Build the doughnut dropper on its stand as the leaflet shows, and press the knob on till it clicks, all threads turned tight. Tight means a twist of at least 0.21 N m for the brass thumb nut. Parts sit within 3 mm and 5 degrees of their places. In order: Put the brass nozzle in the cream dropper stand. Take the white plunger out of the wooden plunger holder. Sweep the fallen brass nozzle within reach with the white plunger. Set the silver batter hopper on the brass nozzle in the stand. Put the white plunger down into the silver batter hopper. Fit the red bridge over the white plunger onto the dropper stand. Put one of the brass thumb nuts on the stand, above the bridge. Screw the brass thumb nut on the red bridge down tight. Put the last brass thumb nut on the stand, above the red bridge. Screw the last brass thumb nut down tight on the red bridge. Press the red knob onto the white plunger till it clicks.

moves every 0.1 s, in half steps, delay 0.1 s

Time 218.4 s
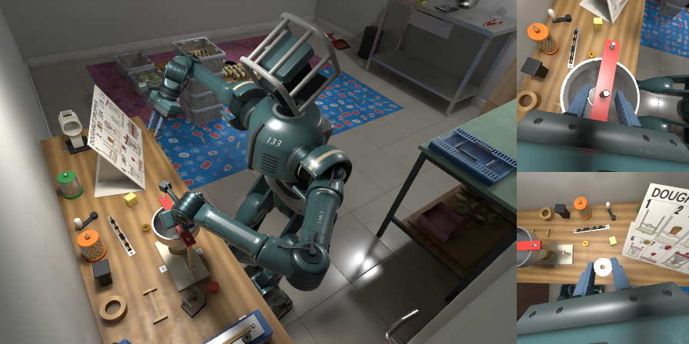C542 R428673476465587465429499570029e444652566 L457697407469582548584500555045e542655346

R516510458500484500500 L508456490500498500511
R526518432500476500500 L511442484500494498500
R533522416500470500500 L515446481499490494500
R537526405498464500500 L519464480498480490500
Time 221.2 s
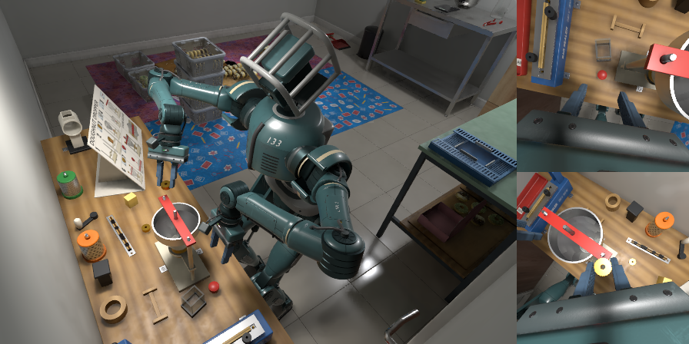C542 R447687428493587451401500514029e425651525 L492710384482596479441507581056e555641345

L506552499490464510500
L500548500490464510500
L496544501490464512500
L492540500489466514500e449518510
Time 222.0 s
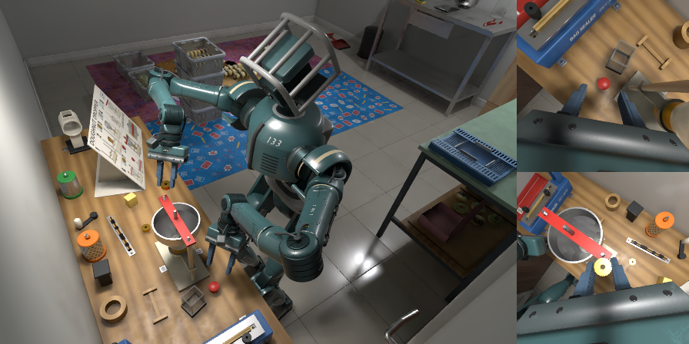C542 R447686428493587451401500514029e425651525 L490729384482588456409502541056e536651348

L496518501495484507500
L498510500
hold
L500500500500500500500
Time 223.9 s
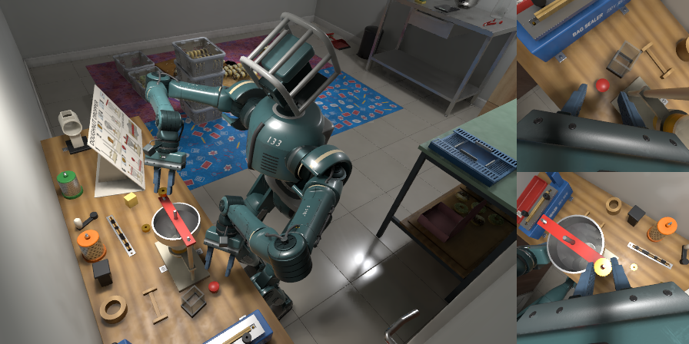C542 R445688421493587451401500514029e425652519 L490731384483587453406500535056e533653349

R500506500
R500508500
R500512500
R500512500e500500502
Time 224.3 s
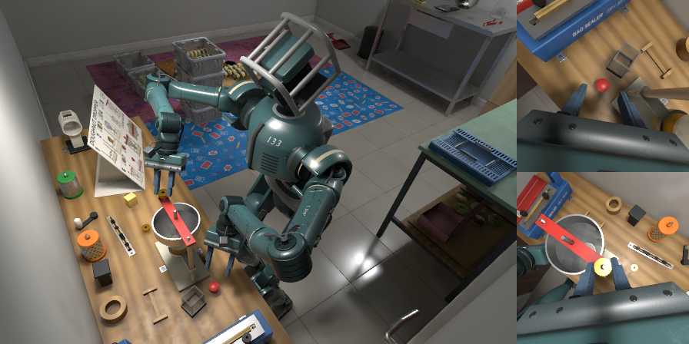C542 R445690421493587451401500514029e424653519 L490731384483587453406500535056e533653349

R500512500e500498502
R500510500
R500516500
R500500500500500500500
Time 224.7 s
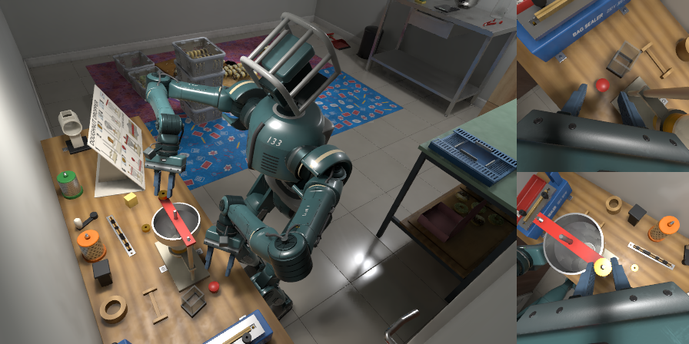C542 R445691421493586450401500515029e424653519 L490731384483587453406500535056e533653349

hold
hold
hold
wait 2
R500500500500500500513
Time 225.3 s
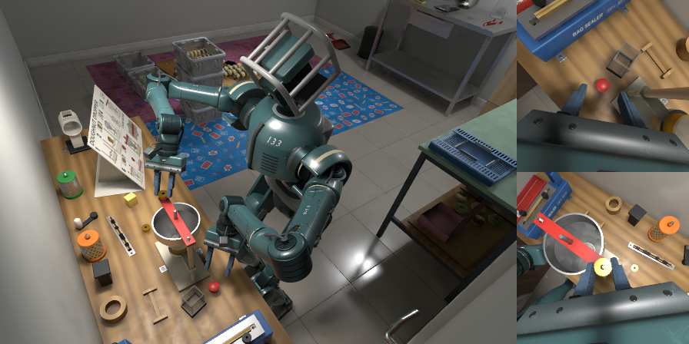C542 R445691421493586450401500515029e424653519 L490731384483587453406500535056e533653349

hold
hold
hold
hold
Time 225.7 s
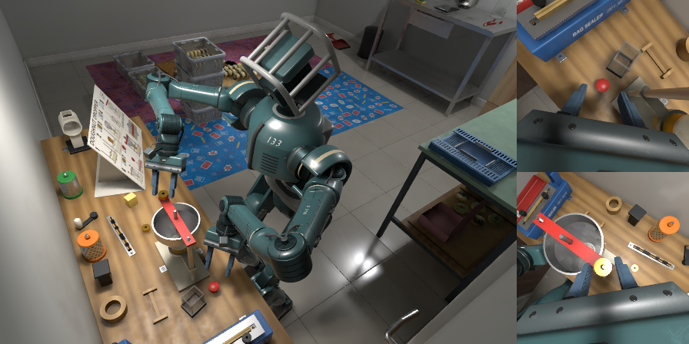C542 R445691421493586450401500515042e424653519 L490731384483587453406500535056e533653349

R500502500512498500500
R500502500526498497500
R500502500534500495500
R500502502536502495500
R501502504536500495500
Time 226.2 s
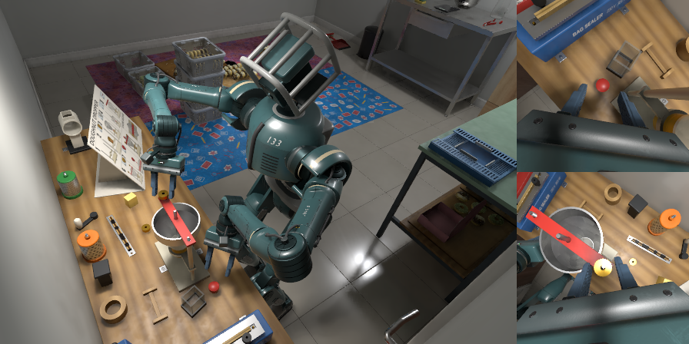C542 R445691421495594467401500514042e425648509 L490731384483587453406500535056e533653349

R500502502536500495500
R500500502536500495500
R502500502536498495500
R500500502524468499500
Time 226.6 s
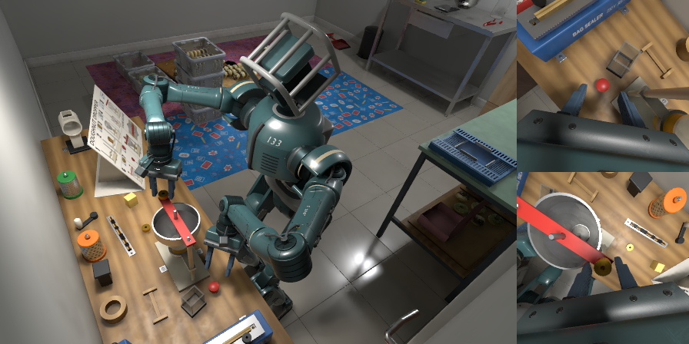C542 R446691422499600493401500514042e428645497 L490731384483587453406500535056e533653349

R500498502511428502500
R498500502502400502500
R500500500500394500500
R500500500500392500500
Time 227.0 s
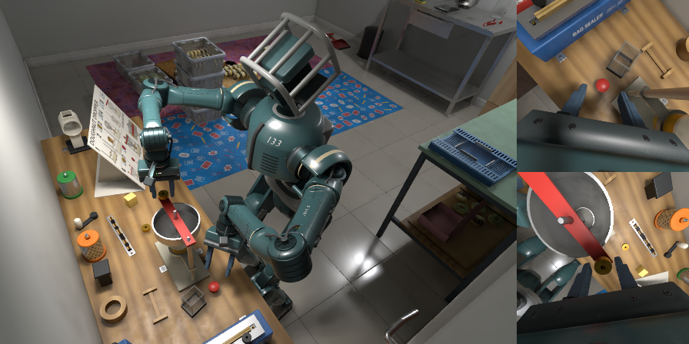C542 R446691422499600501408500461042e428646495 L490731384483587453406500535056e533653349

R500500500500392500500
R500500500500392500500
R500500500502392500500
R500500500502392500500e500500500
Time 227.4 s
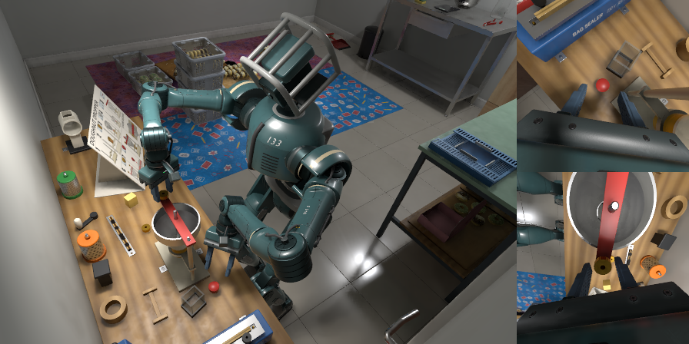C542 R446691422500600500462500408042e428649494 L490731384483587453406500535056e533653349

R500502500500392500500
R500500500500392500500
R500500500502392500500
R500500498500392500500
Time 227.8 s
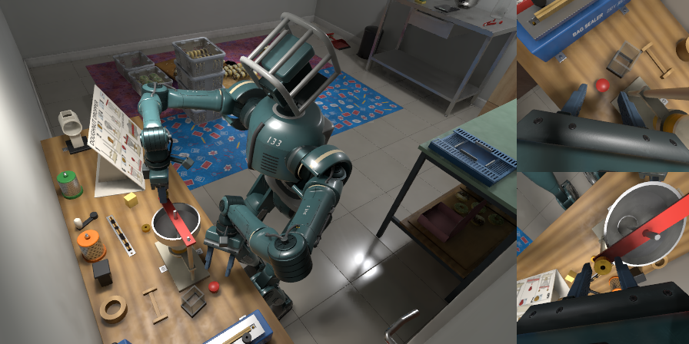C542 R446691422500600500538501408042e428650494 L490731384483587453406500535056e533653349

R500500500500392500500
R500500502500392500500
R500500500502394500500
R500500498500424500500
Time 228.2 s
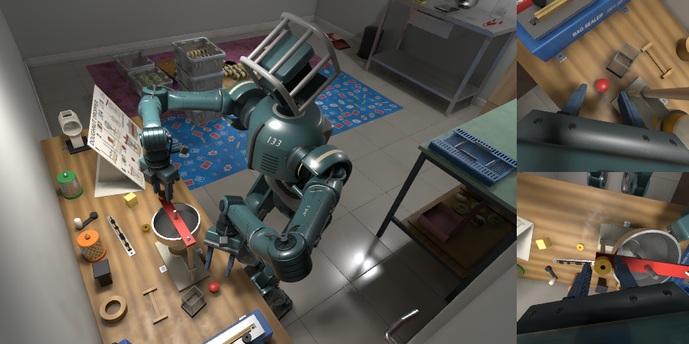C542 R446691422500600500593500462042e427652494 L490731384483587453406500535056e533653349

R500500500500466500500
hold
R500500500500500500460
R500500500500500500460
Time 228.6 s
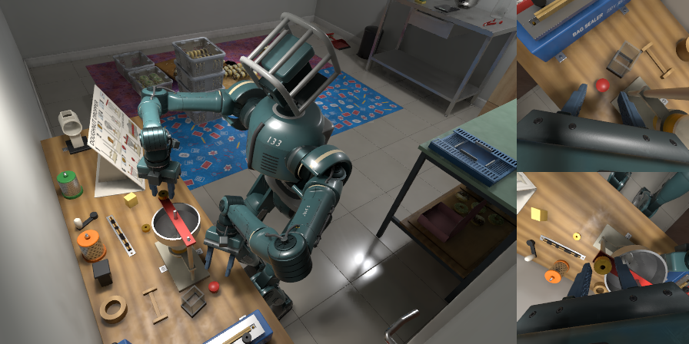C542 R446691422500600500599500486042e427652494 L490731384483587453406500535056e533653349

R500500500500500500462
hold
R500500500500502500500
R500500500500534500500
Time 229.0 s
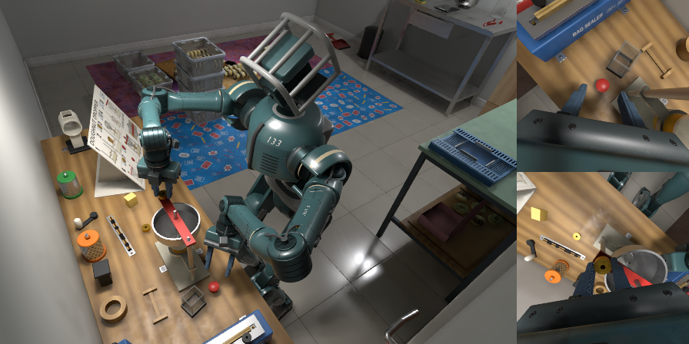C542 R446691422500600500599500486029e427652494 L490731384483587453406500535056e533653349

R500502500500578500500
R500502500500606500500
R500502500500614500500
R500502500500614500500e501486504
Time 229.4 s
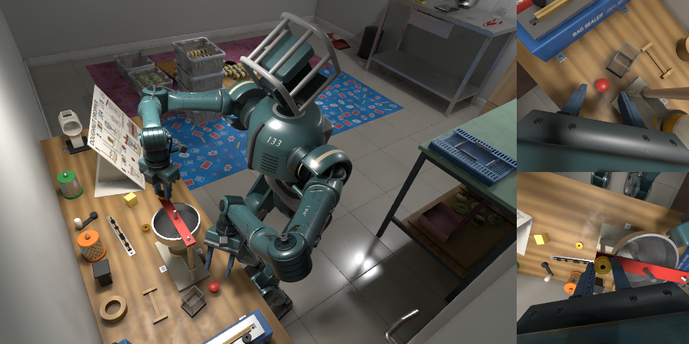C542 R446691422500600500576500434029e427651494 L490731384483587453406500535056e533653349

R500502500500614500500
R502502500500614500500
R502502500500616500500
R502502500500616500500
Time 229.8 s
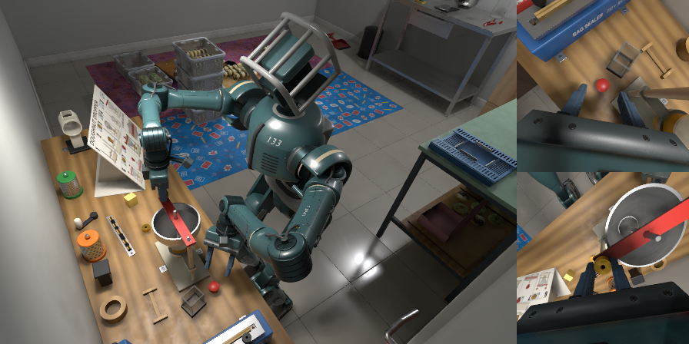C542 R445691422500600501513501401029e428649494 L490731384483587453406500535056e533653349

R502502500498614500500
R502502500498614500500
R502502498500614500500
R502502498500616500500
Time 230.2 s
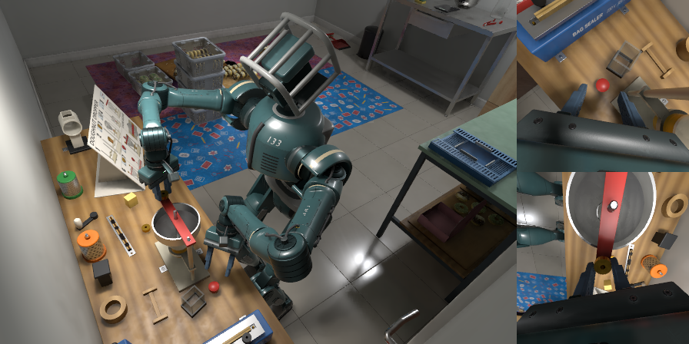C542 R445691422500600501428500431029e428647494 L489731384483587453406500535056e533653349

R502502498498616500500e503482504
R502502498498616500500
R500502498498616500500
R500502498498614502500
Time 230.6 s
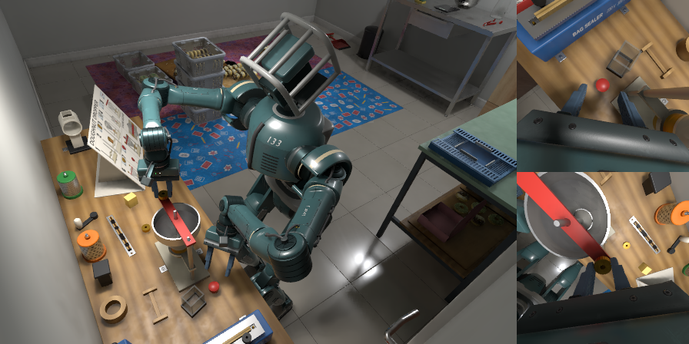C542 R446691423500600501400500508029e428644495 L490731384483587453406500535056e533653349

R500502498500614502500
R500502498500614500500
R500502498500616500500
R500502498500616502500
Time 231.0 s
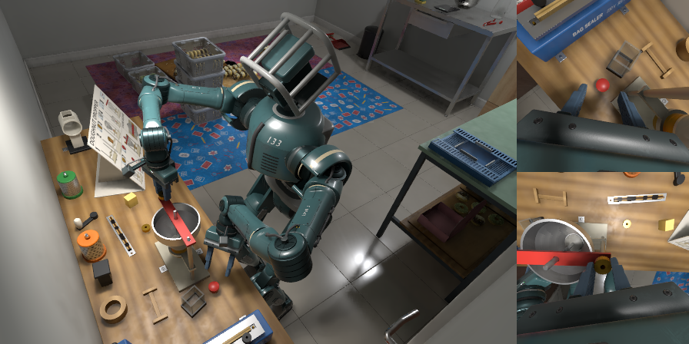C542 R446691422500600501440500580029e429642495 L490731384483587453406500535056e533653349

R500502498500614502500
R500502498500614500500e506478501
R500502498500614500500
R500502498500604502500
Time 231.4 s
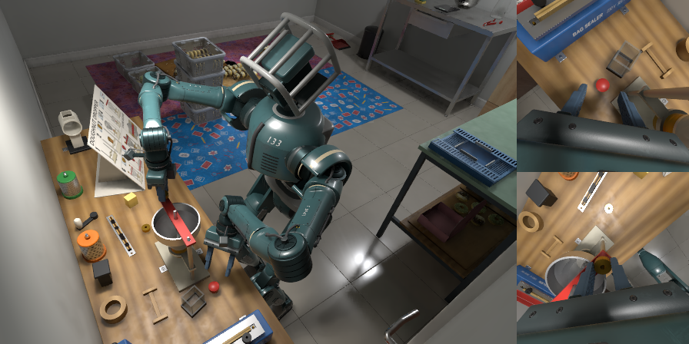C542 R446691422500600501508499600029e429639496 L490731384483587453406500535056e533653349

R500502500500590500500
R500502500500560500500
R500502500500528500500
hold
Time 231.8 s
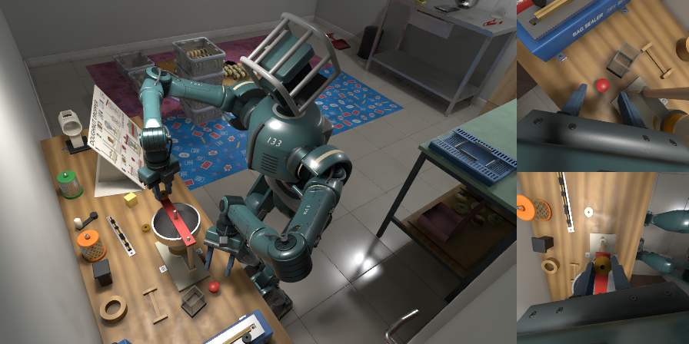C542 R446691422500600501567500574029e430636496 L490731384483587453406500535056e533654349

hold
R500502500500498500513
hold
hold
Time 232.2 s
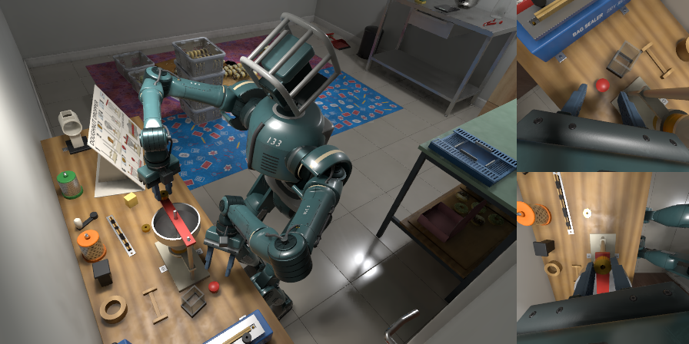C542 R446692422500600501568500573036e430636496 L490731384483587453406500535056e533654349

hold
hold
R500498500500468500500
R500498500500424500500
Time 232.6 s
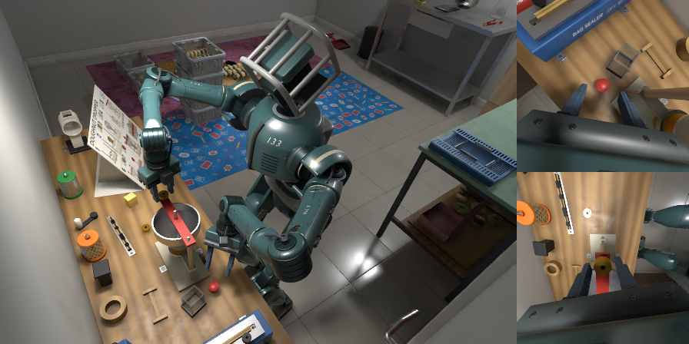C542 R446691422500600501561500579042e430636496 L490731384483587453406500535056e533653349

R500500500500398500500
R500500500500392500500
R500500500500392500500
R500500500500390500500
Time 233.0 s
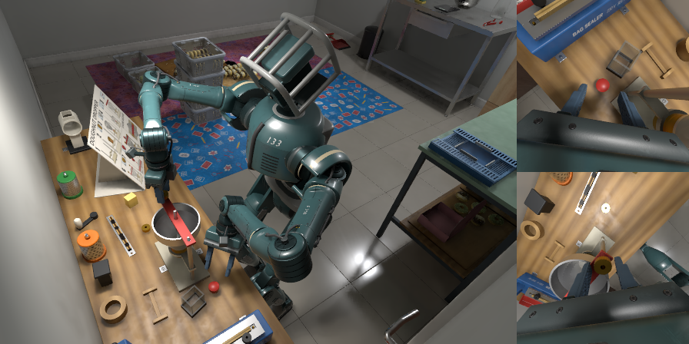C542 R446691422500600500499500600042e429639496 L490731384483587453406500535056e533653349

R500500500500390500500
R500500500500390500500
R500500500500388500500
R500500500500390500500
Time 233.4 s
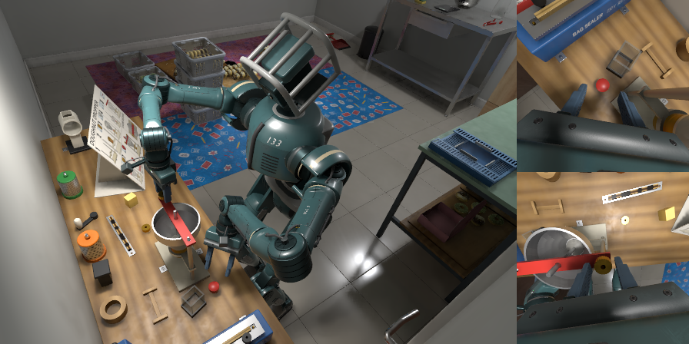C542 R446691422500600500421500561042e428644495 L490731384483587453406500535056e533653349

R500500500500390500500e499506496
R500500500500390500500
R500500498500390500500
R500500500500390500500
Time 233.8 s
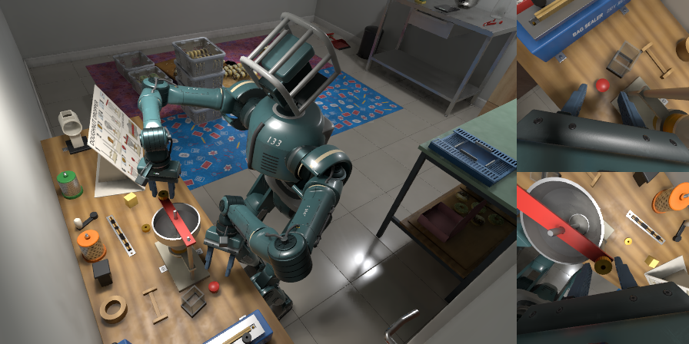C542 R446691422500600500401500485042e428646495 L490731384483587453406500535056e533653349

R500500500500390500500
R500500500500388500500
R500500500500390500500
R500500500500392502500
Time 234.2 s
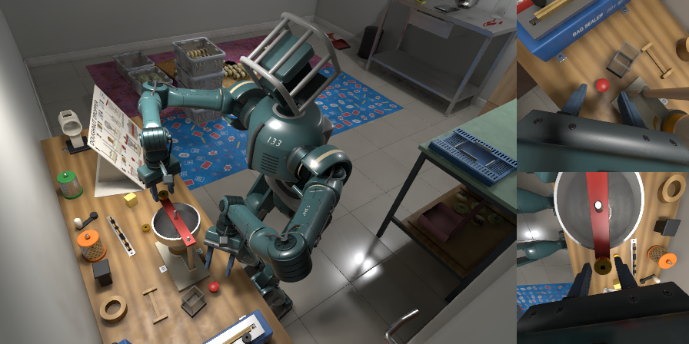C542 R446691422500600500442500418042e428648494 L490731384483587453406500535056e533653349

R500500500500390502500
R500500500502390500500
R500502500502390500500
R500500500500388500500
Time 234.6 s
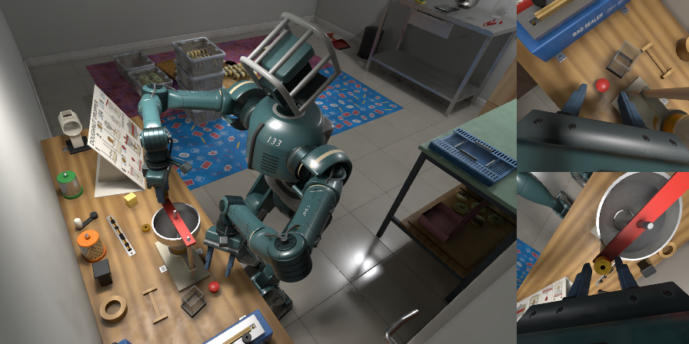C542 R446691422500600500519501402042e428650494 L490731384483587453406500535056e533653349

R500500500500390500500e500502500
R500500500502392500500
R500500500502392500500
R500500500500390500500
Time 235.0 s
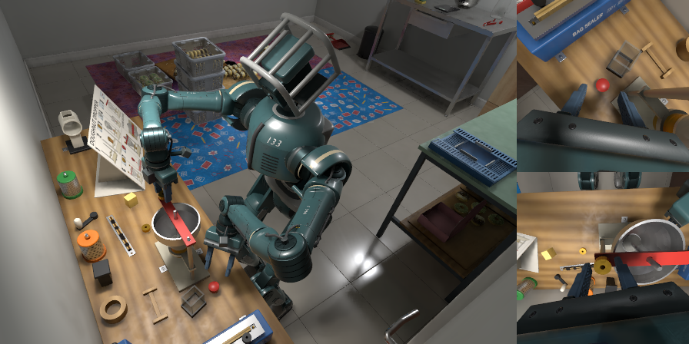C542 R446691422500600501584501445042e428651493 L490731384483587453406500535056e533654349

R500500500500420500500
R500500500500464500500
hold
R500500500500500500460
